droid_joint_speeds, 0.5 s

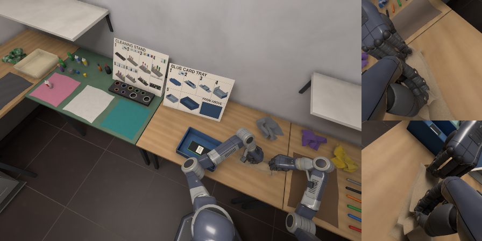R joints 5 40 -5 78 44 -110 -71, 503 -109 66, 0 1 -100, 3 100 1, 0, tips 16 46 122, 20 56 126, 4 54 124, -12 50 122, -28 52 109. L joints 23 53 -57 77 74 -84 -51, 497 28 66, -1 1 -100, -1 100 1, 0, tips 15 -45 121, 21 -57 125, 4 -54 124, -12 -51 122, -28 -53 110. Torso joints 500. Base. Camera 61 334 1004, 48 15 -86, 37 -93 5

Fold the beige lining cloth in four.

[-0.03, 0.42, 0.00, -0.48, 0.01, 0.05, -0.04, 1.00, 0.001, 0.003, -0.001, 0.001, -0.002, -0.001, 0.000, 0.000, 0.000, 0.000, 0.000, 0.000, 0.000, -0.003, 0.000, -0.21, 0.33, 0.11, -0.46, 0.17, -0.03, -0.14, 1.00, 0.000, 0.000, 0.000, 0.000, 0.000, 0.000, 0.000, 0.000, 0.000, 0.000, 0.000, 0.000, 0.000, 0.000, 0.000, -0.002, 0.000, 0.000, 0.000]
